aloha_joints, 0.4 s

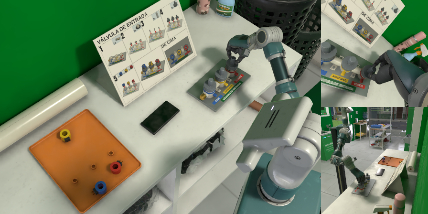R joints -15 45 63 83 54 -78 -27, 296 -692 1009, 3 -2 -100, 92 -38 4, 11, tips 17 28 125, 15 64 126, 7 45 69, -10 42 62, -22 41 56. Torso joints 812. Base. Camera 147 392 2127, 23 -54 -81, -91 -41 1
[-0.267, 0.777, 1.104, 1.456, 0.939, -1.367, -0.468, 0.12, 0.017, 0.028, 0.125, 0.015, 0.064, 0.126, 0.007, 0.045, 0.069, -0.010, 0.042, 0.062, -0.022, 0.041, 0.056, 0.812, 0.000, 0.000, 0.000]

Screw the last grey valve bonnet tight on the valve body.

[-0.267, 0.777, 1.104, 1.456, 0.938, -1.367, -0.467, 0.03, 0.001, 0.035, 0.124, 0.029, 0.058, 0.125, 0.007, 0.045, 0.069, -0.010, 0.042, 0.062, -0.021, 0.041, 0.055, 0.812, 0.000, 0.000, 0.000]
